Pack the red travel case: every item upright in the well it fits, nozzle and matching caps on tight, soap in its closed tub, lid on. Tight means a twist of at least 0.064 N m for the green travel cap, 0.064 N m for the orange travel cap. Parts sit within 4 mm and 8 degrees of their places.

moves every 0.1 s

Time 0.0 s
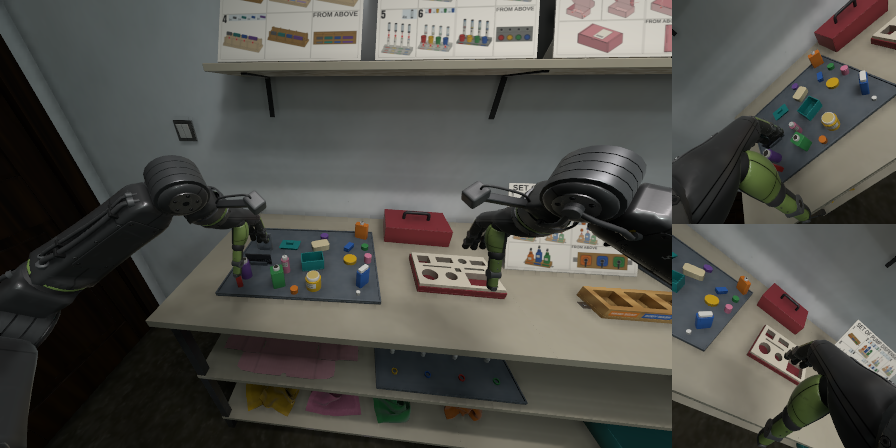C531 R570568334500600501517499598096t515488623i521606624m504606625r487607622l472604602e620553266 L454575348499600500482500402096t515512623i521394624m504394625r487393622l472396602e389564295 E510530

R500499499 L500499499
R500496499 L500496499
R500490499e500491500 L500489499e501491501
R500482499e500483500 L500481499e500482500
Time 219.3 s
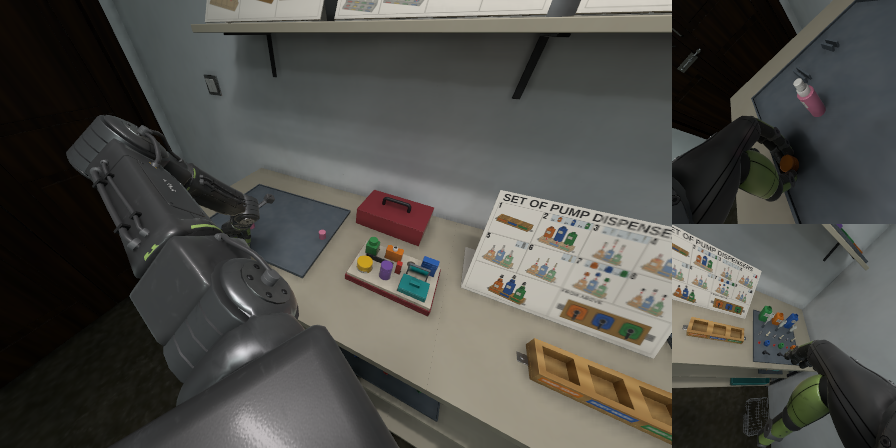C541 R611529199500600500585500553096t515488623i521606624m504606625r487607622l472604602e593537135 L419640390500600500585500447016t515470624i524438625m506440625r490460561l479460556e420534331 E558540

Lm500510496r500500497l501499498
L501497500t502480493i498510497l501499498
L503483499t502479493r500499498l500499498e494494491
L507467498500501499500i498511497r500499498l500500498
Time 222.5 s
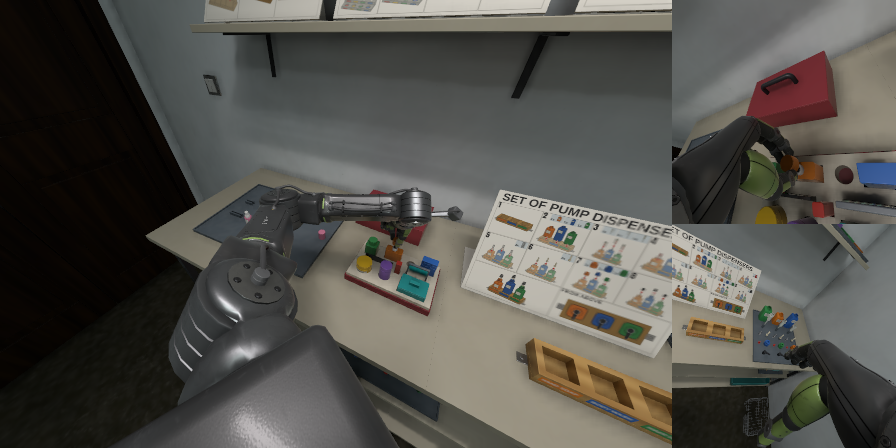C541 R610529199500600500585500553096t515488623i521606624m504606625r487607622l472604602e592537135 L546618371499600500496500400015t516470624i524438625m506440625r490457556l478458551e469576353 E558540

hold
hold
L498501498
L498503497499500500500
L499503498t501475490m500512495
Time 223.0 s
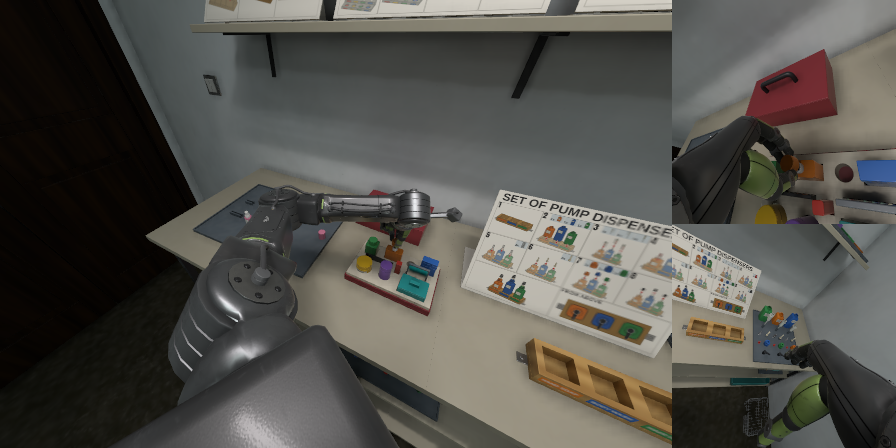C541 R610529199500600500585500553096t515488623i521606624m504606625r487607622l472604602e592537135 L546619370499600500496500400015t516470624i524438625m506440625r490457556l478458551e468576353 E558540

L499503499
L499504499
L499503499
L499503499
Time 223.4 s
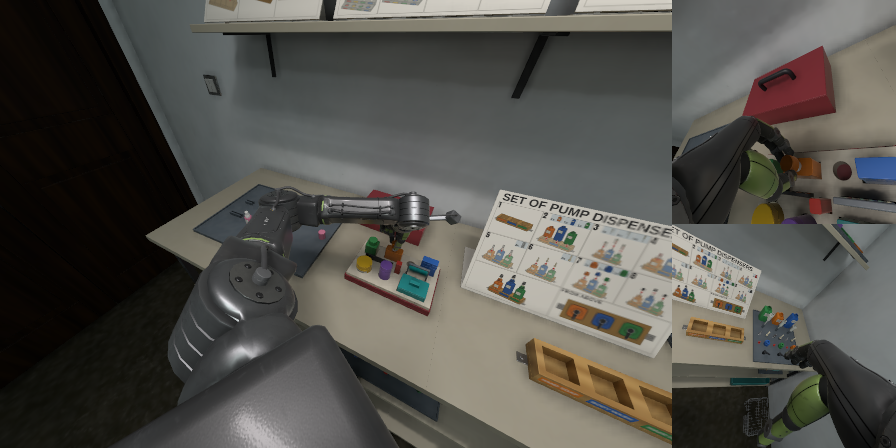C541 R610529199500600500585500553096t515488623i521606624m504606625r487607622l472604602e592537135 L546620370499600499496499400015t515469624i524438625m507440625r490457556l478458551e468577353 E558540

L499503500
L499504500
L499504499
hold
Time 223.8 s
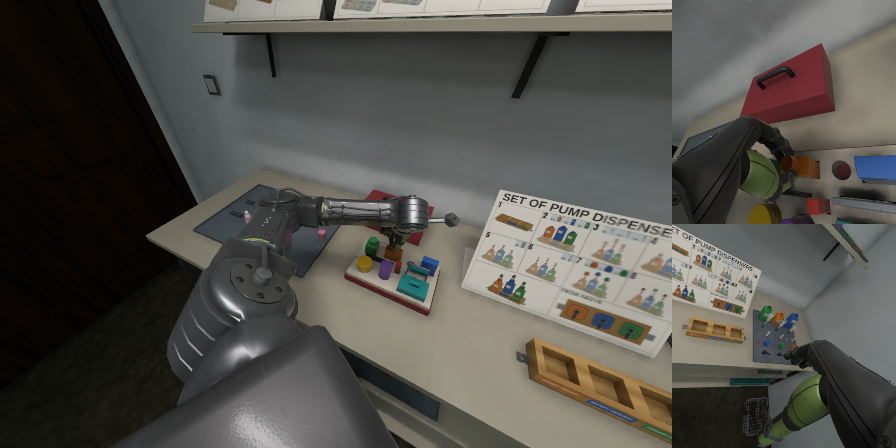C541 R610529199500600500585500553096t515488623i521606624m504606625r487607622l472604602e592537135 L546622370499600499496499400015t515469624i524438625m507440625r490457556l478458551e468578353 E558540

L499501499
Lt503475491
hold
L499501500500502500500t503476491m499512494
L499501500500511499500t502479493i498511496m499511495
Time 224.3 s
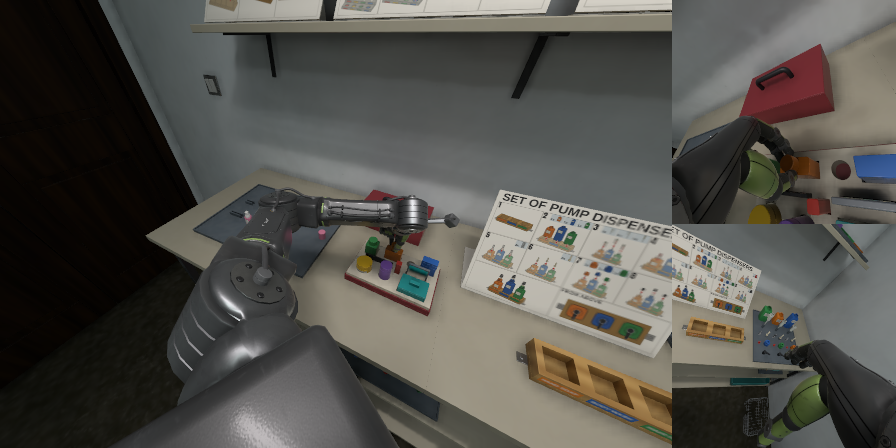C541 R610529199500600500585500553096t515488623i521606624m504606625r487607622l472604602e592537135 L546622370500600500493500400015t515470624i524439625m507440625r490457556l478458551e468578353 E558540

L499501500500521499500t502481494i498510497m499510496
L499501500500532500500t502482494i498509497m499509496
L499501500500540500500
L499500500500542499500t501483495m500508497
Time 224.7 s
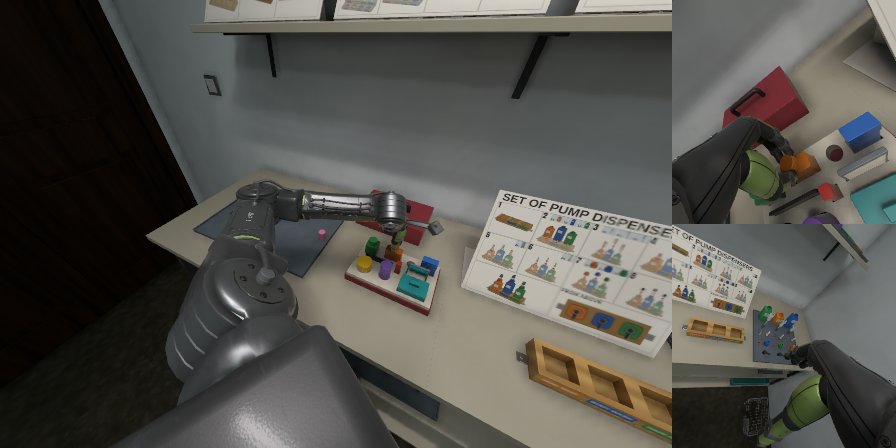C541 R611529199500600500585500553096t515488623i521606624m504606625r487607622l472604602e592537135 L546623370499600499446499416015t516470624i523438625m506440625r490457556l478458551e457572353 E558540

L499500500500543499500t500484495i499509497m500507497
L499500500500542499500
L499501500500539499500t500485495i499508497
L500500500501533499500
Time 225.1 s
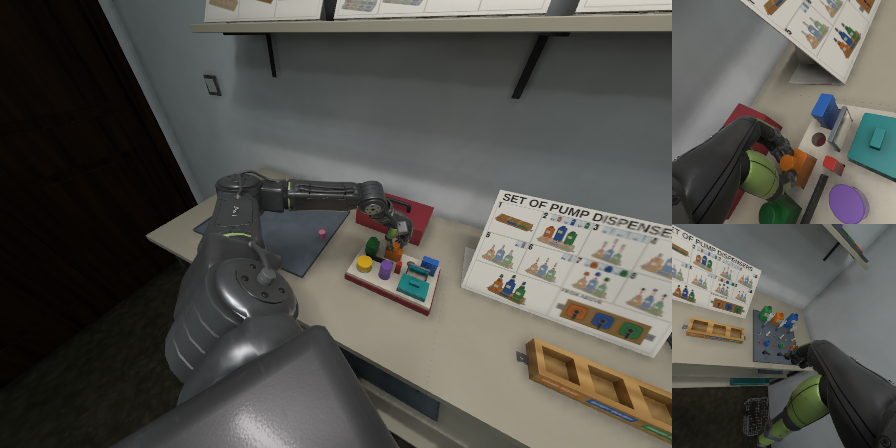C541 R611529199500600500585500553096t515488623i521606624m504606625r487607622l472604602e593537135 L546623370500600499408499461016t516470624i524438625m506440625r490457556l478458551e449566352 E558540

L500500500501526499500
L500500500500515499500
hold
L499499500
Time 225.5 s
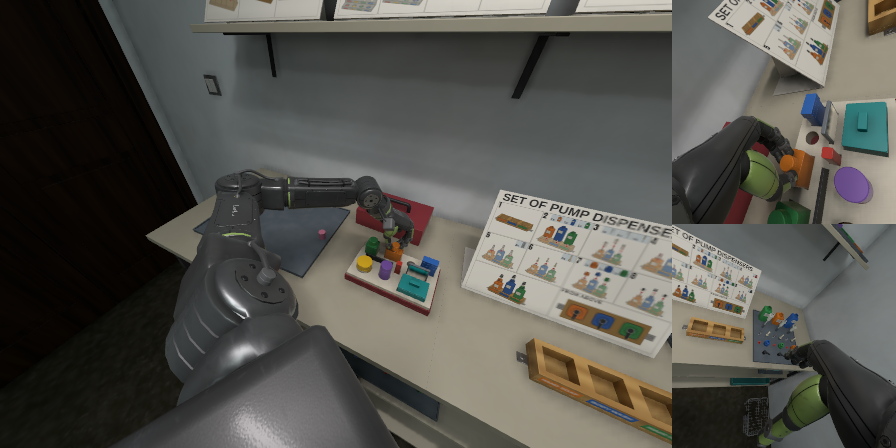C541 R611529199500600500585500553096t515488623i521606624m504606625r487607622l472604602e593537135 L546623370500600500402500478016t516470624i524438625m506440625r490457556l478458551e449566352 E558540

hold
L499500500500501500500
L499500499500509500500
L498501498500519500500
L499501498500529500500e508503502
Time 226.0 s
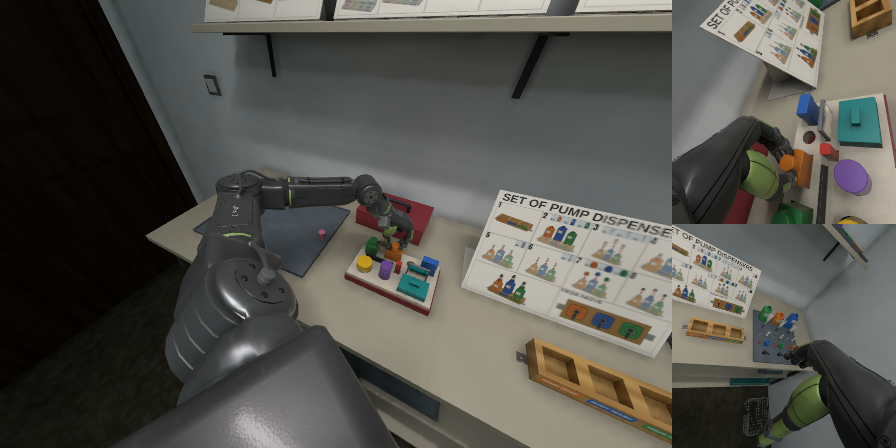C541 R611529199500600500585500553096t515488623i521606624m504606625r487607622l472604602e592537135 L546623370500600500401500488016t516470624i524438625m506440625r490457556l478458551e449566352 E558540

L499501499500535500500
L499502499500539500500
L499502498500542500500
L499502497500543500500t501485496
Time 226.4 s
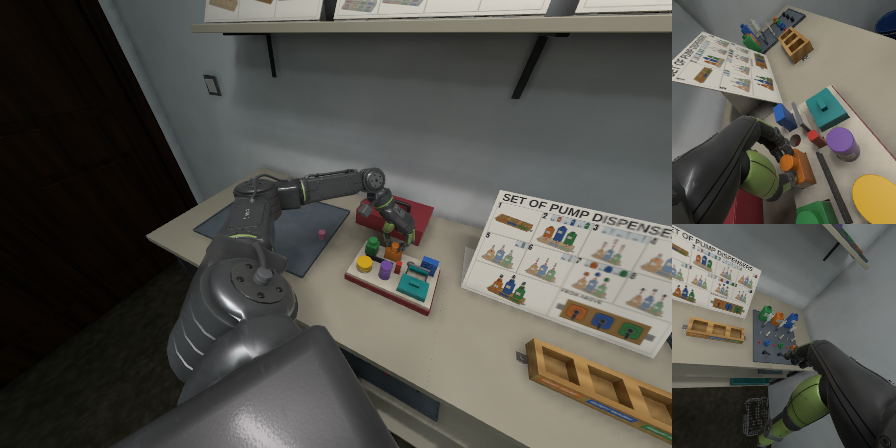C541 R611529199500600500585500553096t515488623i521606624m504606625r487607622l472604602e592537135 L546623370500600500408500540016t515470623i524438625m506440625r490457556l478458551e459571353 E558540

L498502497500543501500
L498502497500538501500
L498502497500529501500
L498502497500518501500
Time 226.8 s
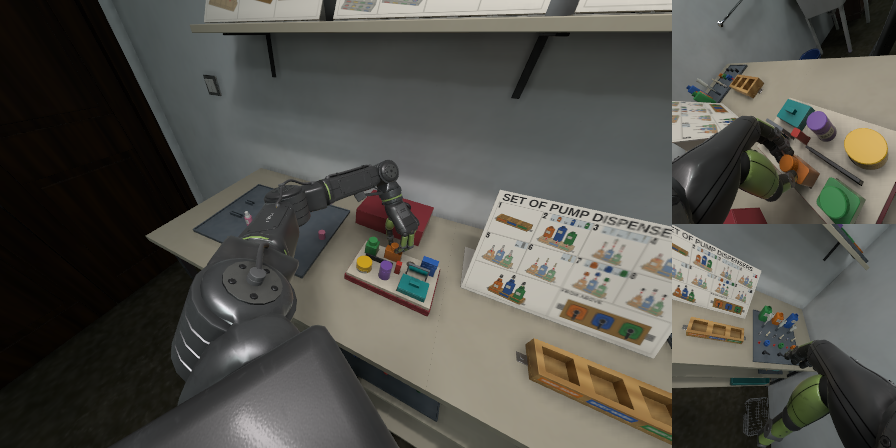C541 R610529199500600500585500553096t515488623i521606624m504606625r487607622l472604602e592537135 L546623369501600500449500586016t515470624i524439625m506440624r490457556l478458551e473574354 E558540

hold
L499502498500502500500
hold
Lt501485496i499506498m500506498
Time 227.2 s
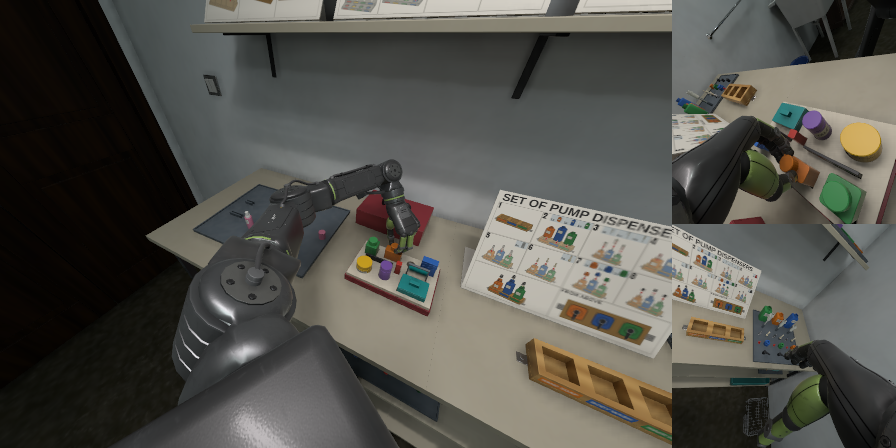C541 R610529199500600500585500553096t515488623i521606624m504606625r487607622l472604602e592537135 L546623369501600500455500589016t515471624i524439625m506440624r490457556l478458551e475575354 E558540

Lt501493498i499503499m500503499
Lt500501500i500499500m500499500
Lt500502500i500498500m500498500
L498501499t500504500i500496500m500495500
Lt500505500i500494500m500491500r500502502l500501502
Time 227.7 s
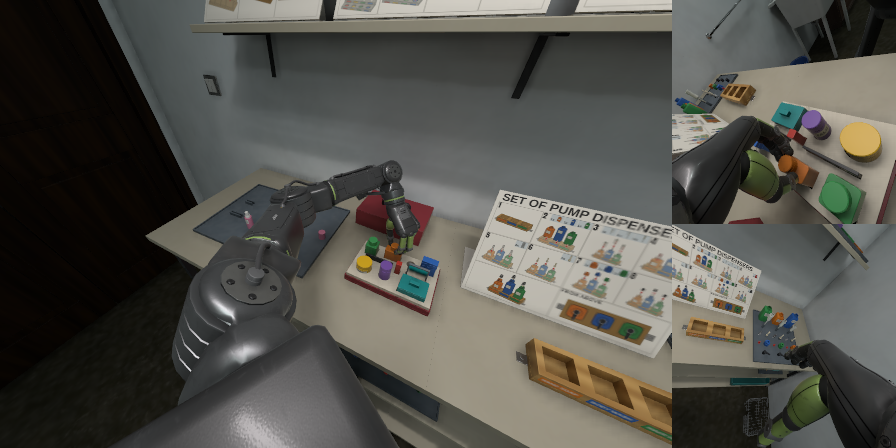C541 R610529199500600500585500553096t515488623i521606624m504606625r487607622l472604602e592537135 L546624369500600500455500589021t515474624i524437625m506438624r490457556l478458551e475575354 E558540

Lr500501504l500501503
Lt500501501i500496501m500495501r500503505l501503504
Lr500501506l501501505
L500498501500492500500t500499500
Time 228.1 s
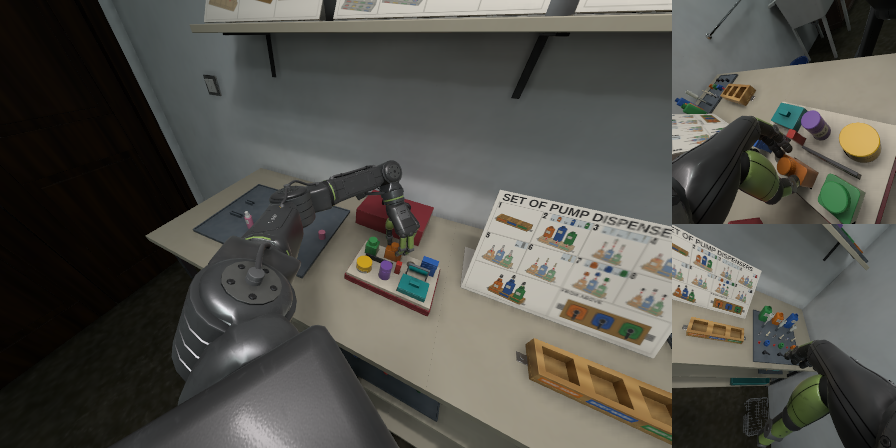C541 R610529199500600500585500553096t515488623i521606624m504606625r487607622l472604602e592537135 L546624369500600500455500589032t515477625i524431625m506430625r490460562l479461555e475575354 E558540

L501496502500480500500r500499503l500500503e484495502
L500496502500468500500r500500502e468492500
L498498501500458500500r500500502l500500502e459490498
L498498500500454500500
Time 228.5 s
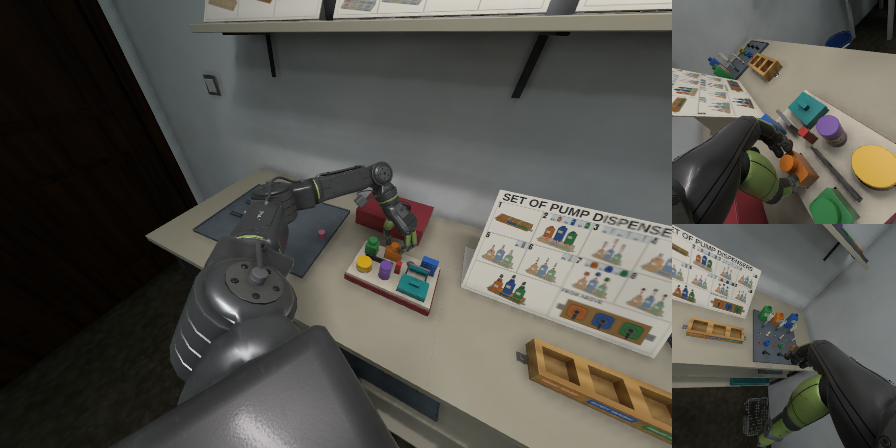C541 R610529199500600500585500553096t515488623i521606624m504606625r487607622l472604602e592537134 L546623370499600500421499561031t515476624i524431626m506430625r490460565l479461559e463572354 E558540

L499498499500454499500
L499499499500456499500
L499499499500460499500
L500499499500463499500
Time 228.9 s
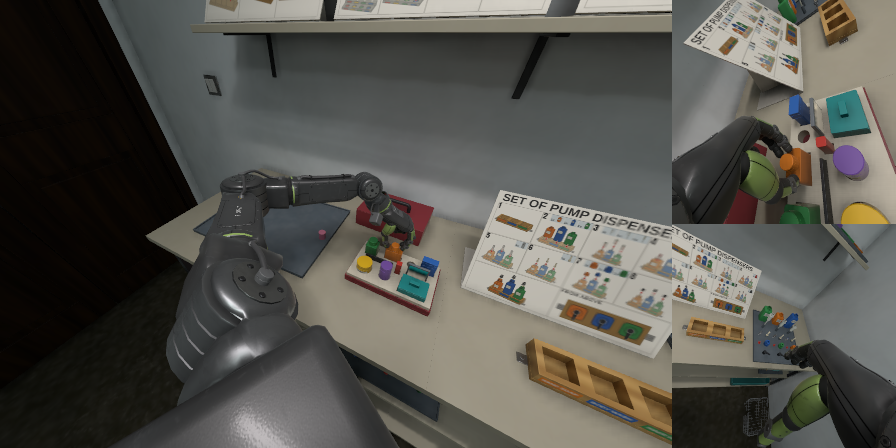C541 R611529199500600500585500553096t515488623i521606624m504606625r487607622l472604602e593537135 L546623370499600500400499499031t515476624i524431626m506430625r490459566l479461560e450566352 E558540

L499499498500464499500
L499499498500464500500
L499499499499463500500
L499498500500458500500
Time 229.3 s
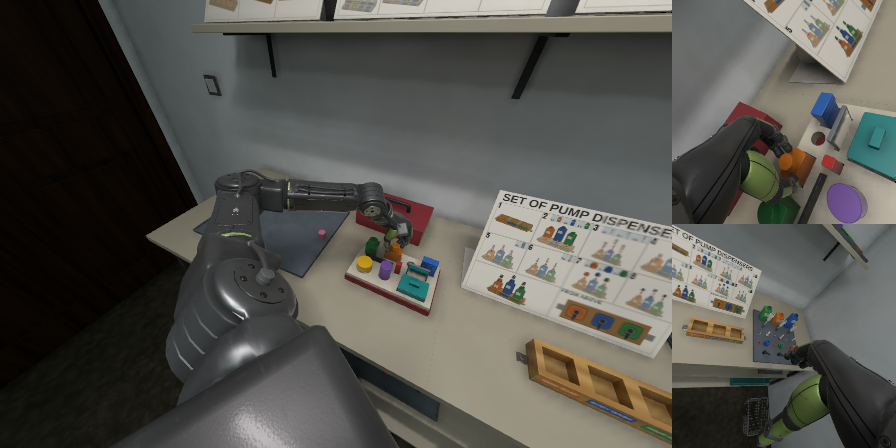C541 R611529199500600500585500553096t515488623i521606624m504606625r487607622l472604602e592537135 L546623370499600500411499454031t515476624i524431626m506430625r490459566l479461560e449566352 E558540

L499498499500453500500
L500499500500451500500
L500499500500452500500
L500499499500461500500
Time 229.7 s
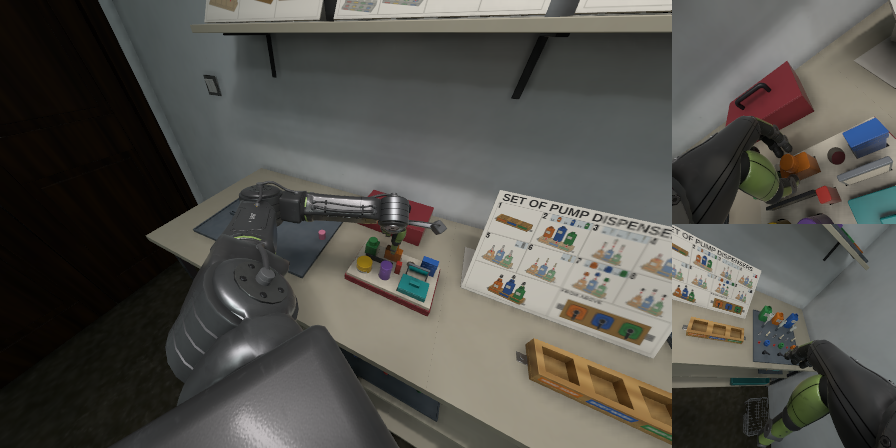C541 R611529199500600500585500553096t515488623i521606624m504606625r487607622l472604602e592537135 L546623370501600499462499408031t515476624i524431626m506430625r490459566l479461560e460574353 E558540

L499498499500472501500t500496500i500506500m500505500
L499499499500484501500
Lt500496500i500506500m500505500
Lt500496500i500506500m500505500
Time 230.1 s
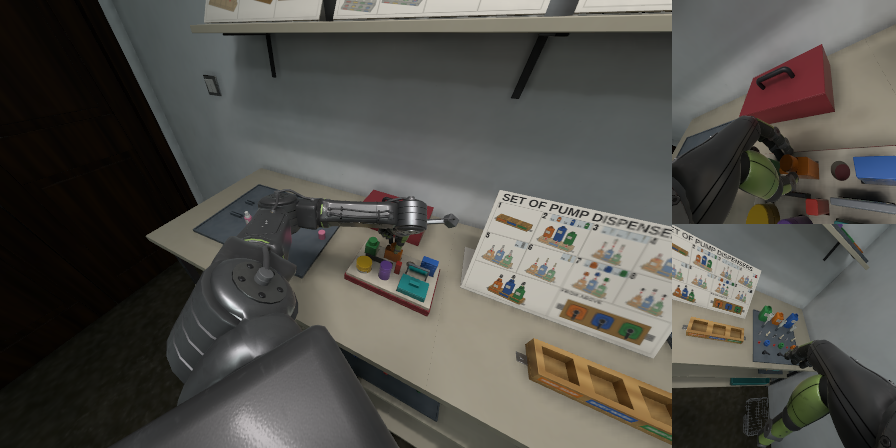C541 R610529199500600500585500553096t515488623i521606624m504606625r487607622l472604602e592537135 L546623370501600500497500400022t515473624i524436626m506435625r490459566l479461560e467578353 E558540

L498499500t500496500i500506500m500505500
Lt500501500i500501499m500505500
Lm500505500
Lt500496499i499504499m500501499
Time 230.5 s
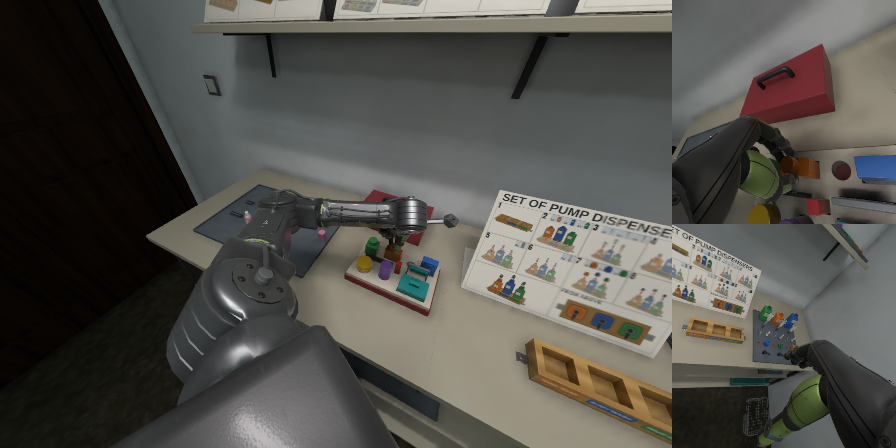C541 R610529199500600500585500553096t515488623i521606624m504606625r487607622l472604602e592537135 L545623370500600500496500400019t515473625i524438625m506440626r490459566l479461560e467578353 E558540

Lt501488497i499508499m500502498r500500498l500500499
Lt501487497m500503498r500500497l501500497
L499499499500502500500t501487497i498508498m500504498
L499500499500512500500t501487497m500505498r500500497l501500497
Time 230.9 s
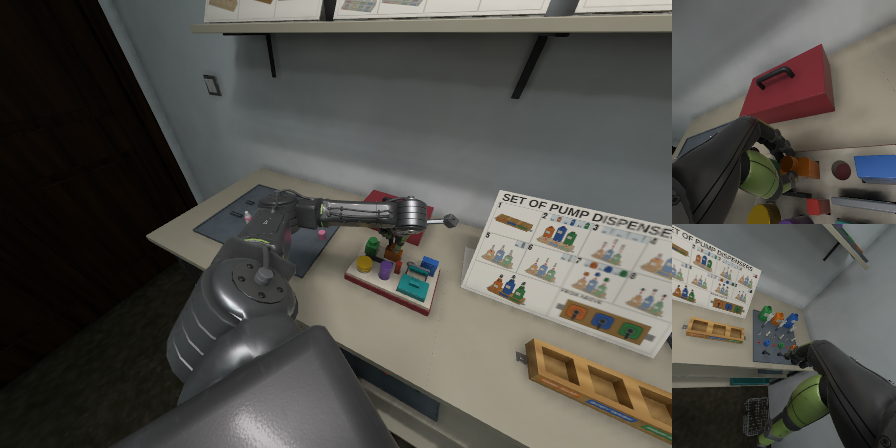C541 R610529199500600500585500553096t515488623i521606624m504606625r487607622l472604602e592537135 L545623370500600500496500400016t515471624i525440626m506440625r490459564l479461558e467578353 E558540

L499500500500525500500t501487497i498509497r500500497
L499500500500537500500t501486496l500500498
L499500499500544500500t501484496i498511497m500506498r500500497l500500498
L499500499500547500500t501483495i498511496m499507497l500500498
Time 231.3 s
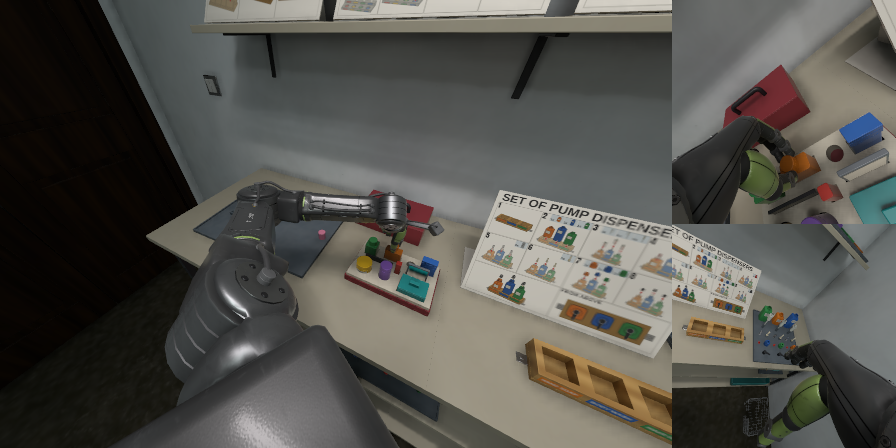C541 R610529199500600500585500553096t515488623i521606624m504606625r487607622l472604602e592537135 L546623370499600500447499415016t515471624i524440626m506440625r490460560l479460554e455572352 E558540

L499500500500547499500r500499497l500499498
L499500500500543499500t502483495l500499498
L499500500500538499500
L499500500500536499500r499499499l500499499
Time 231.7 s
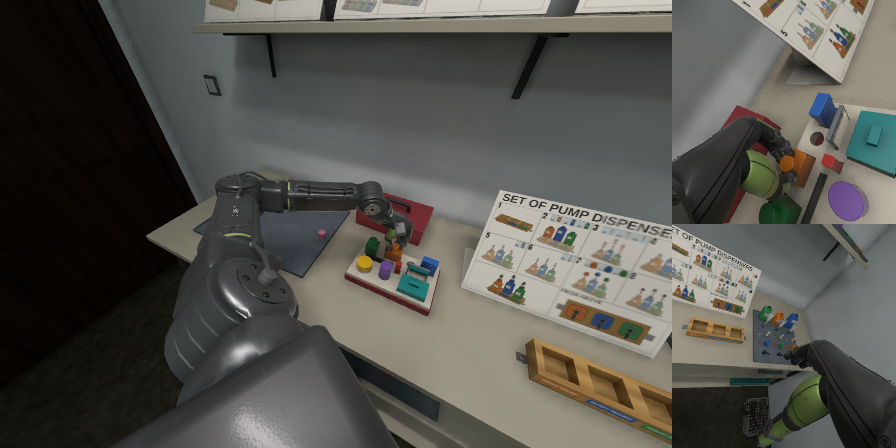C541 R611529199500600500585500553096t515488623i521606624m504606625r487607622l472604602e592537135 L546623370500600500407499464015t515470624i525440626m506440625r490459557l479459552e448566351 E558540

L499500500500536500500
L499500500500536500500
L499500500500539500500i497512496r500499499
L499500500500543500500e526512505
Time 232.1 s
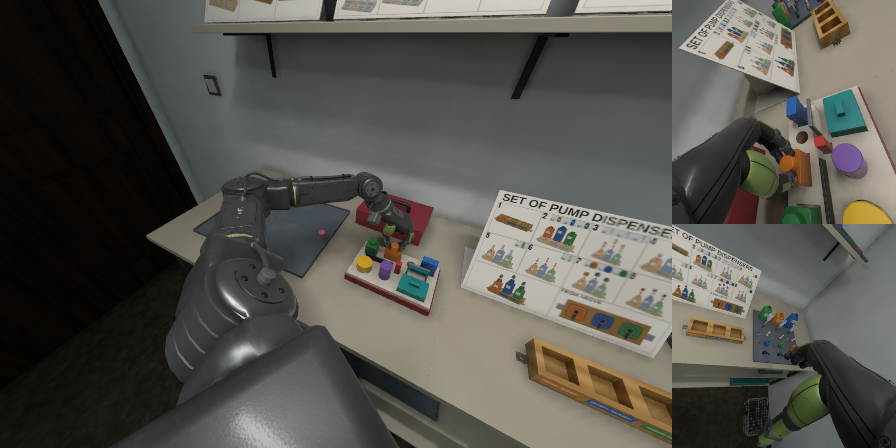C541 R611529199500600500585500553096t515488623i521606624m504606625r487607622l472604602e592537135 L546623370500600500402499519015t515470624i524440626m505440625r490458557l478459551e453569352 E558540

L500500500500546500500
L500500499500548500500
L500500499499544500500
L500500499500535500500
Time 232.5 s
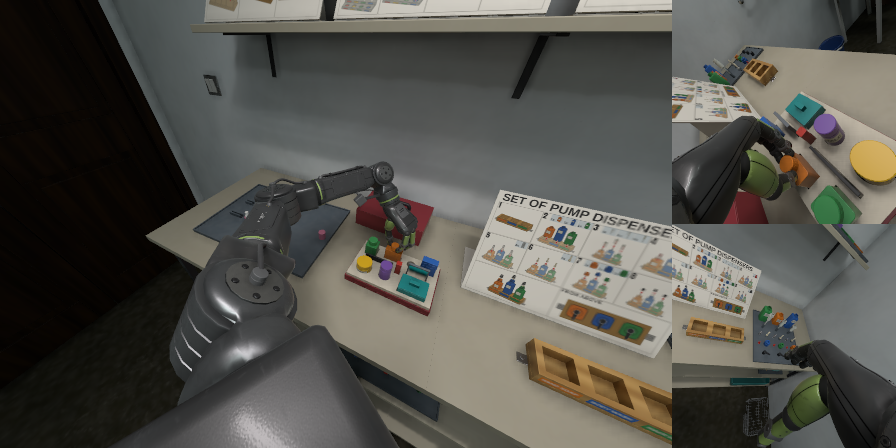C541 R611529199500600500585500553096t515488623i521606624m504606625r487607622l472604602e592537135 L546623370501600500436501577015t515470624i524440626m505440625r490457556l478459551e469574354 E558540

L499499499500523501500
L499499499500511501500m500506498
hold
hold
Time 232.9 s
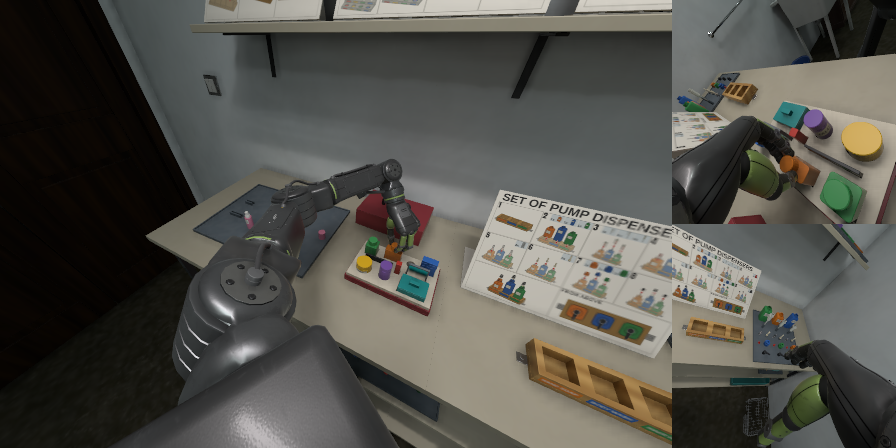C541 R610529199500600500585500553096t515488623i521606624m504606625r487607622l472604602e592537135 L546623370500600499454501589015t515470624i524440626m505440625r490457556l478459551e476575354 E558540

hold
Lt501491498i499507498m500503499
Lt500499500i500501500m500501500
Lt500502500i500498500m500498500
Lt500504500i500496500m500496500
Lt500507499i500490499m500491499r500501502l500501502
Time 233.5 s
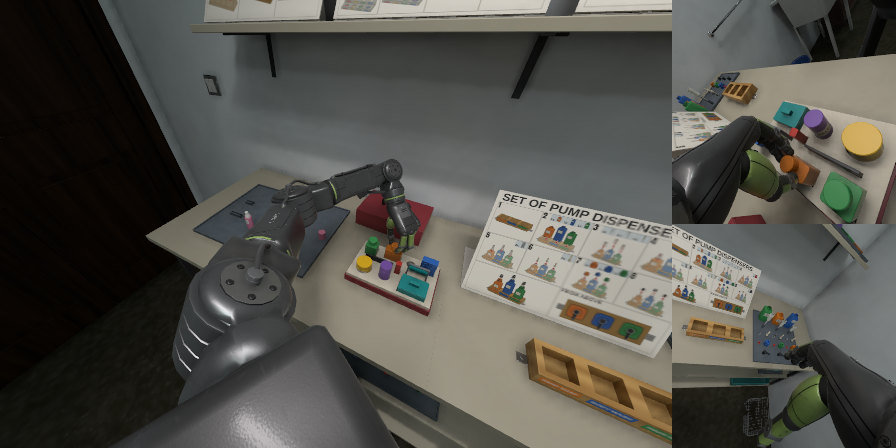C541 R610529199500600500585500553096t515488623i521606624m504606625r487607622l472604602e592537135 L546623370500600500454500589020t515473625i524437626m505438625r490457556l478459551e476575354 E558540

Lt500506500m500492500
L499499499t500501500i500495499r500502506l501502505
Lm501498500r500501504l500501504
L499498499500494500500i500501500l500500502
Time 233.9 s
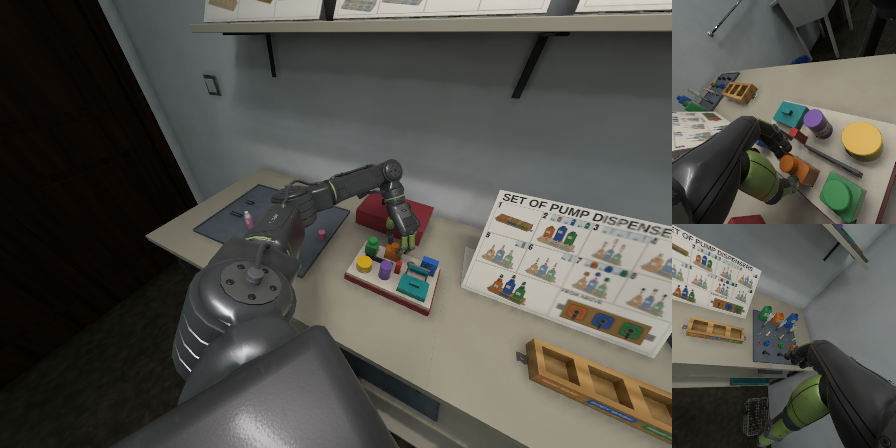C541 R610529199500600500585500553096t515488623i521606624m504606625r487607622l472604602e592537135 L546623370500600500453500588032t515477624i524429625m506430625r490459562l478461556e476575354 E558540

L499498500500483500500r500500502l500500502
L498498500500470500500r500500502e467494500
L497499500500460500500r500500502
L498499500500455499500r500500502l501500502
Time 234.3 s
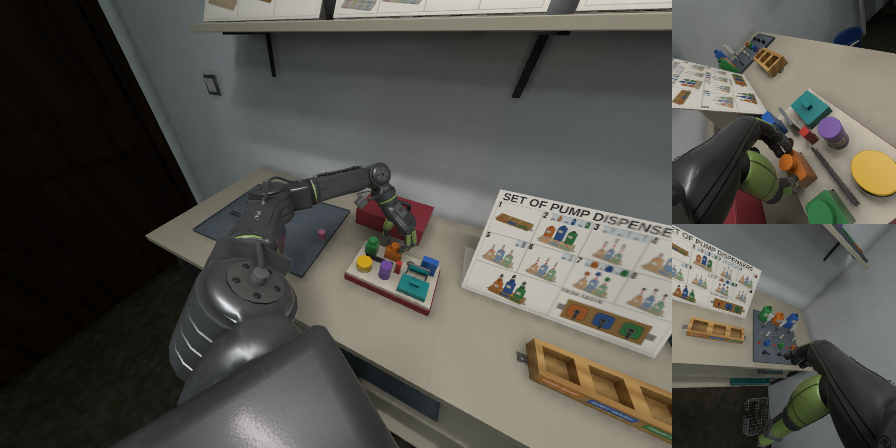C541 R610529199500600500585500553096t515488623i521606624m504606625r487607622l472604602e592537135 L546623370499600500417500555031t515476624i524430625m506430625r490459564l478461558e463572354 E558540

L499498499501454499500r500500502
L499498499500456499500
L500499499500460499500
L500499499500463499500
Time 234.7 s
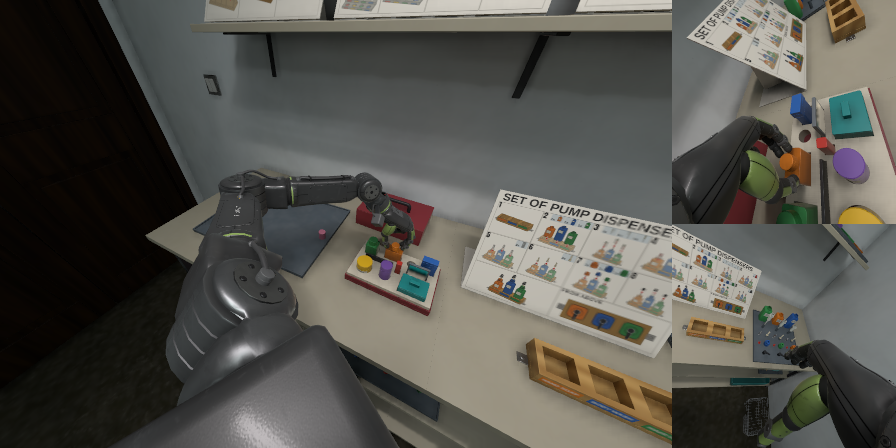C541 R611529199500600500585500553096t515488623i521606624m504606625r487607622l472604602e593537135 L546623370499600500400499495031t515476624i524430625m506430625r490459566l479461559e450566352 E558540

L500498498500464499500
L498499498499464500500
L498499499499464500500
L499499500500459500500
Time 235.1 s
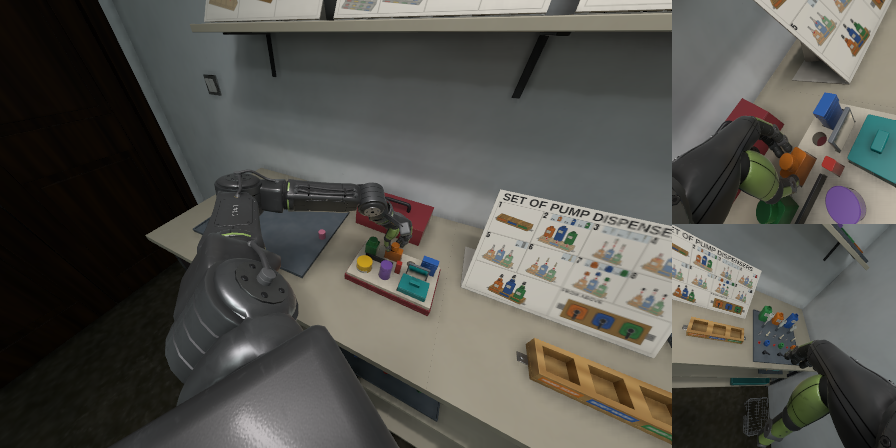C541 R611529199500600500585500553096t515488623i521606624m504606625r487607622l472604602e593537135 L545623370500600499418499443031t515476624i524430625m506430625r490459566l479461559e449566352 E558540

L500499500500454500500
L500499499500451500500
L500498499500452500500
L500498500501459501500
